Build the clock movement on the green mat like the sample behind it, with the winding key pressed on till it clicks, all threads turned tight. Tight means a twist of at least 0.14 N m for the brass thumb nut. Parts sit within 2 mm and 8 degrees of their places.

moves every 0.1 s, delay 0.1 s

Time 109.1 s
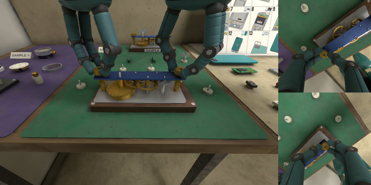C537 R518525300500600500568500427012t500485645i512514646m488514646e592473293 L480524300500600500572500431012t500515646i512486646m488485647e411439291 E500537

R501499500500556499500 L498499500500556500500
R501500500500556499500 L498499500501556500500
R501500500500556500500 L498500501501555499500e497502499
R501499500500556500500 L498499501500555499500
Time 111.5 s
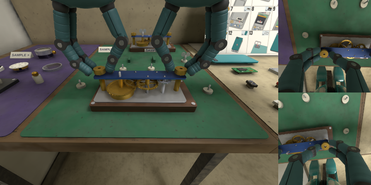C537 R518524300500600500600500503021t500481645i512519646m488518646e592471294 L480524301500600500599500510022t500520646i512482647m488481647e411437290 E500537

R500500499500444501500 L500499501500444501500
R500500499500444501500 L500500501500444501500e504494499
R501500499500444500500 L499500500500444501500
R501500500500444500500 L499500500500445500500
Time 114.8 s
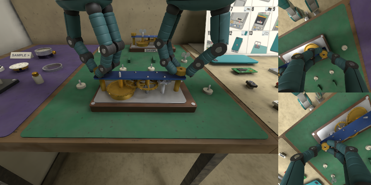C537 R519525300501600500419500558012t500484645i512514646m488513646e593468293 L479524301500600500417500555012t500515645i512486646m488486646e415428288 E500537

R499499500500552500500 L501500500500557500500
R499500500500552500500 L501500500501557500500e498507503
R499500500501552500500 L501500500501556499500
R499499500501551500500 L501500499500556499500e496505501
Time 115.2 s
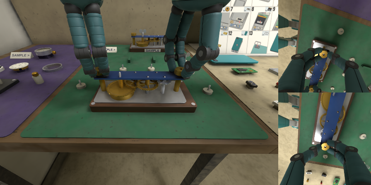C537 R519525300500600500481500598012t500484645i512514646m488513646e593469293 L479524301500600500485500599012t500515645i512486646m488486646e414432289 E500537

R499500501500552500500 L500500499500557500500
R499500501500551500500 L500499499500556500500
R499499501500552499500 L500500499500556499500e499505501
R499499501500552499500 L500500499500556499500
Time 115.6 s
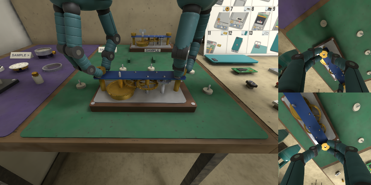C537 R518525300500600500546500589012t500485645i512514646m488513646e593470293 L480524301500600500554500584012t500515645i512486646m488486646e412435290 E500537

R499500501500552500500e500500500 L500499499500556500500
R500500501500551500500 L499500499500556500500
R500500501500551500500 L499500499500557499500
R500500501500551499500 L499500499500556499500e498503500
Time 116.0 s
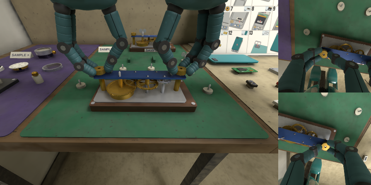C537 R518525300500600500597500523012t500485645i512514646m488514646e592471294 L480524301500600500600500506012t500515645i512486646m488486646e412437291 E500537

R500500501500552499500t500511496i500493498m500492497 L499499499501556499500
R500500501500552500500t500509497i500495499m500493498 L499499500501556500500
R501500500500552500500 L498500500500556500500e496503500
R501500500500548500500t500508497i500495498m500492497 L498500500500552500500
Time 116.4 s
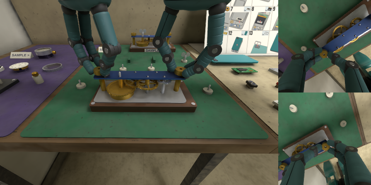C537 R518525300500600500586500449012t500485645i512514646m488515647e592472294 L480524300500600500572500430012t500515645i512486646m488486646e411439291 E500537

R500500500500530500500 L499499500500533499500
R500500500500511500500 L499499501500513500500
hold
Rt500509496i500494498
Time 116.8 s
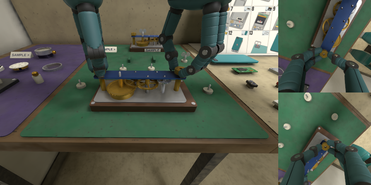C537 R518525300500600500562500422012t500485646i512514646m488515647e593473293 L480524300500600500538500408012t500515645i512486646m488487646e410440291 E500537

R500500500500503499500t500513494i500492497m500489496 L500500501500503500500t500483493i500511496m500511496
R500500500500522499500t500522489i500485493m500482492 L499500501500521499500t500475486i500518492m500518492
R500500500500542500500t500525487i500482492m500479491 L499499501501540499500t500471483i500521490m500521490e498500499
R500500500500551500500t500520490i500486494m500483493 L499499501501550500500t500471483i500522490
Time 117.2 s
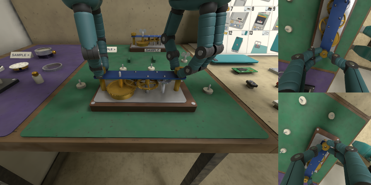C537 R518525301501600500544500410011t500486645i512513646m488514646e592473293 L479524300500600499518499402011t500514645i512486646m488488646e410440291 E500537

R500499499500549500500t500521490i500485494m500482492 L500499501501549500500
R500499500500531500500t500524488i500484493m500480491 L500499501500532499500
R499500500500511500500t500526485i500482491m500477489
Rt500528485i500481491m500476489 L501499501500502500500
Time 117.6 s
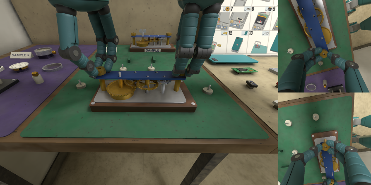C537 R519525300501600500491500400010t500486645i512512646m488514646e592475293 L479525300500600500464500407010t500514645i512486646m488488646e409442291 E500537

R499499500
R499499500500503500500 L501499501500503500500
R499499500500518500500 L500499501500517500500
R499499499500533500500 L500499501500533500500e500499500
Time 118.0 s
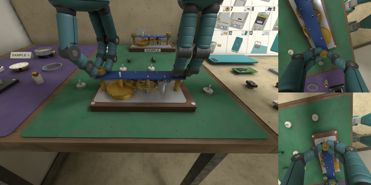C537 R519525301501600500484500401010t500486645i512512645m488514646e592475293 L479525300500600500458500409010t500514645i512486646m488488646e409442291 E500537

R499499499500541500500 L500499501500542499500
R499499500500540500500 L500499501500540499500
R499499500500525501500 L501499500500525500500
R499499500500510501500 L501499500500510500500
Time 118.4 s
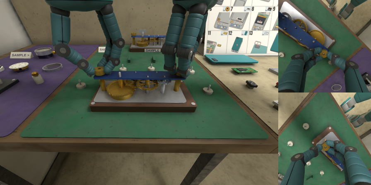C537 R519525300501600500435500424010t500486645i512512645m488514646e592476293 L479525300500600499417500444010t500514645i512485646m488489645e408443291 E500537

hold
Lt500472484i500524489m500518492
R500500500500500500500
Rm500475488
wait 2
R500500500500500500500
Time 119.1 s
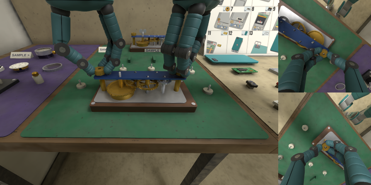C537 R519525300500600500433500426010t500486645i512511645m488515646e593476293 L479525300500600499415500447010t500514645i512485646m488489646e408443291 E500537

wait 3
Rt500526486i500484493m500476488 Lt500473485i500523489m500517492
Rt500513494i500492497m500488495 Lt500486494i500512496m500508497
Rt500499500i500500501m500500501 Lt500501500i500500501m500500501
Rt500498500i500501500m500501500 Lt500502500i500498500m500498500
Rt500498500i500503500m500502500 Lt500502500i500497500m500497500
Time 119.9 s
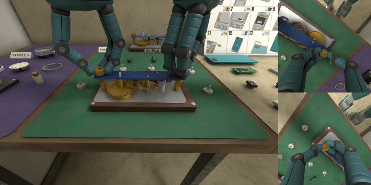C537 R519525300500600499433500425012t500485645i512512646m488516647e593476293 L479524301500600500415500447012t500515645i512485647m488489646e408443291 E500537

Rt500497499i500504499m500503499 Lt500502499i500497499m500496499
Rt500498500
Rt500498500
Ri500501500
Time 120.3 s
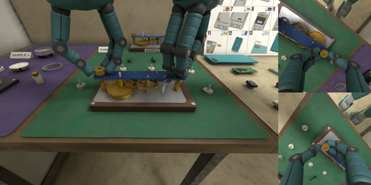C537 R519525300500600500433500426018t500482645i512516645m488519646e593476293 L479524300500600499415500448018t500518645i512482646m488485646e408443291 E500537

hold
Rt500499500i500501500
Ri500502501
hold
Rt500499500i500502501
R500494500 L500495500
R499485500501501500500 L500486500
R499473501e499476504 L497474500m500499500
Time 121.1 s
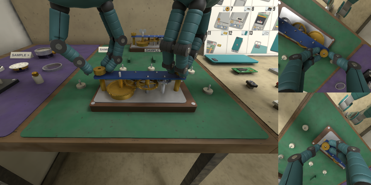C537 R519523300500600500433500426022t500480645i512519646m488519646e593476293 L479523300500600499415500447019t500519644i512481646m488484646e408443291 E500537

R500461503500500500500e500464504 L492463501t500501501m500498501
R506467516500494500500e503472500 L480464504501500500500m500497501
R513487533500485500500 L464475508t500502501
R518505545500480500500t500501500i500499500m500499500 L453485511
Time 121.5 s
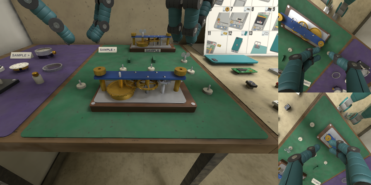C537 R521511305500600501437501422022t500480645i512519646m488520646e593465294 L473509301500600501415500448021t500519645i512481646m488482646e403436286 E500537

R519513548500480500500t500508497i500494498m500494498 L449490511
R517513542501482500500t500502500i500498500m500498500 L457491509m500499500
R513510532501486500500t500509497i500493498m500493498 L470494506e480499481
R511508526501489500500t500497502i500502501m500502501 L478496505e487501487
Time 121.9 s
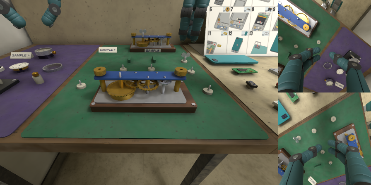C537 R528515324500600500461500408015t500484644i512516646m488516646e595466293 L453505305500600500415500447023t500520645i512481646m488481646e387436274 E500537

R510508524501490500500t500504499i500497499m500497499 L481496505e485517492
R511509528501488500500t500496502i500503501m500502501e499500500 L484496505500501501500e485536498
R513511535501485500500i500502501 L486497504e488547501
R515512538501484500500m500502501 L488499503500499500500e492545502
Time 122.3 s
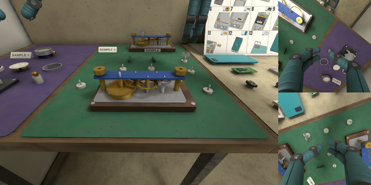C537 R532518334500600500475500403012t500485644i512514645m488515645e594467293 L446503307500600500415500448023t500520645i512481646m488481646e381443270 E500537

R515512536500485500500 L492499502e494527499
R512511530500487500500
R508503521502491500500
R505504510501495500500
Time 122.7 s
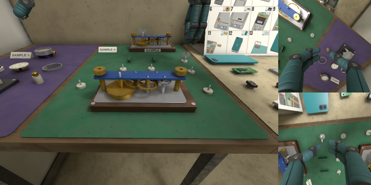C537 R538524350500600500498500400017t500482645i512516646m488516646e590468295 L443502307500600500415500447023t500520645i512481646m488481646e378455270 E500537

R502502504
hold
hold
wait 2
R500507499t500501500
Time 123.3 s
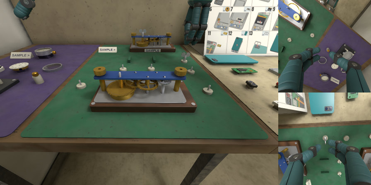C537 R539524352500600500501500400017t500482645i512516646m488517646e589469295 L443502307500600500415500447023t500520645i512481646m488481646e379455270 E500537

R500515498t500504499i500497499m500497499
R500520498t500501500i500499500m500499500
R500520499t500503499i500497499m500498499
R500516500t500499501i500501501m500501501
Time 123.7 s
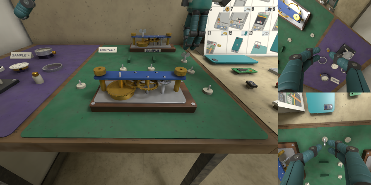C537 R539530351500600500501500400013t500485645i512515646m488515646e589471295 L443503307500600500415500447023t500520645i512481646m488481646e379455270 E500537

R500512500i500500501m500500501
R500507499
hold
hold
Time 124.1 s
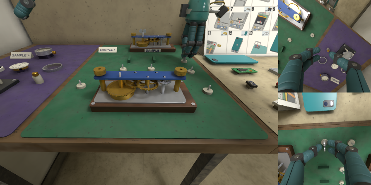C537 R539535351500600500501500400015t500484646i512515647m488516647e589474295 L443502307500600500415500447023t500520645i512481646m488481646e379455270 E500537

Rt500505500i500495500m500495500
Rt500506500i500494500m500494500
Rt500506500i500494500m500494500
Rt500506500i500494500m500494500
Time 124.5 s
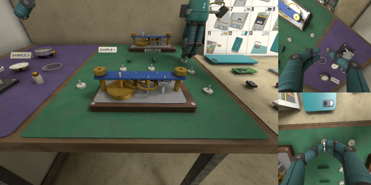C537 R539535351500600500501500400006t500488646i512511647m488511647e589474295 L443502307500600500415500447023t500520645i512481646m488481646e379455270 E500537

Rt500501500i500494500m500494500
Rt500505497i500496498m500496498
Rt500515492i500489494m500490494
Rt500525486i500484491m500484491
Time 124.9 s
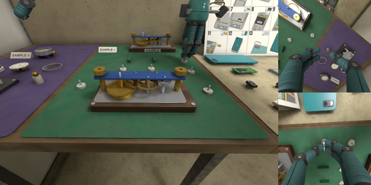C537 R539535351500600500501500400001t500490646i512507647m488507647e589474295 L443503307500600500415500447023t500520645i512481646m488481646e379455270 E500537

Rt500526485i500482490m500483491
R500499500t500524486i500482490m500483491
R500495500i500481490m500482491
R500490500
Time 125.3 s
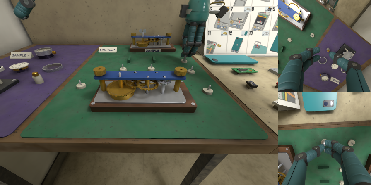C537 R539535351500600500501500400000t500492645i512507646m488507646e589474295 L443502307500600500415500447023t500520645i512481646m488481646e379455270 E500537

R500486500
R499483499
R496475495
R490470489
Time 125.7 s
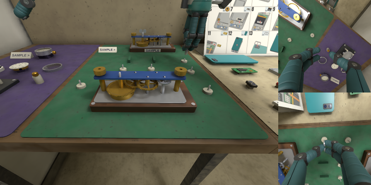C537 R539528350500600500501500400000t500492645i512507646m488507646e589471295 L443502307500600500415500447023t500520645i512481646m488481646e379455270 E500537

R478476477
R468486466
R463490461
R463491461
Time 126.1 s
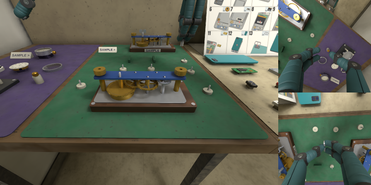C537 R528519339500600501500501400000t500492645i512507646m488507646e589467295 L443503307500600500415500447023t500520645i512481646m488481646e379455270 E500537

R463492462499500500500
R463492462
R463491461499500500500
R463491461
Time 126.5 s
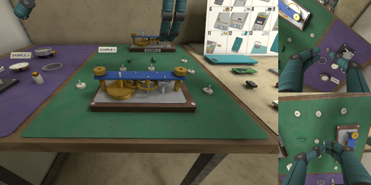C537 R513515322500600501500501400000t500492645i512507646m488507646e584467297 L443503307500600500415500447023t500520645i512481646m488481646e379455270 E500537

R463491462499501500500
R463492462
R465498463
R469505467
